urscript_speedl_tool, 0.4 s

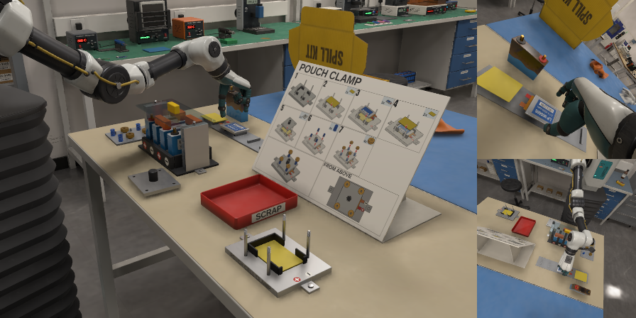R -16 439 1395, 0 100 0, 82 0 57, 46, tips 15 5 125, 15 88 126, 6 44 74, -10 40 66, -21 39 59. Base. Camera 514, 0 40 92, 100 1 0

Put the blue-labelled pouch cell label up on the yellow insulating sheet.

speedl(in_tool([0.004, 0.002, 0.020, 0.00, 0.00, 0.02]), a=5)
rq_move(132)
set_thumb([0.000, 0.000, 0.000])
set_index([0.000, 0.000, 0.000])
set_middle([0.000, 0.000, 0.000])
set_ring([0.000, 0.000, 0.000])
set_little([0.000, 0.000, 0.000])
set_base([0.000, 0.000, 0.000])
